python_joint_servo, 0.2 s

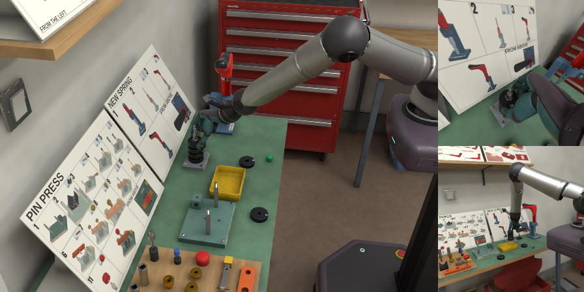R joints -29 64 -37 87 55 0 36, 712 -4 90, 41 24 -88, 50 -86 0, 28, tips 15 18 124, 15 77 125, 6 45 62, -10 43 56, -22 42 51. Torso joints 722. Camera 468 1112 895, 12 -80 -59, -99 -15 0
arm.servo_j([-0.511, 1.118, -0.645, 1.525, 0.957, 0.005, 0.624])
arm.gripper.move(0.028)
arm.move_thumb(0.015, 0.018, 0.124)
arm.move_index(0.015, 0.077, 0.125)
arm.move_middle(0.006, 0.045, 0.062)
arm.move_ring(-0.010, 0.043, 0.056)
arm.move_little(-0.022, 0.042, 0.051)
torso.move(0.722)

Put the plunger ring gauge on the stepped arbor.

arm.servo_j([-0.511, 1.119, -0.645, 1.523, 0.958, 0.007, 0.625])
arm.gripper.move(0.013)
arm.move_thumb(0.016, 0.025, 0.123)
arm.move_index(0.015, 0.069, 0.124)
arm.move_middle(0.006, 0.045, 0.063)
arm.move_little(-0.021, 0.042, 0.051)
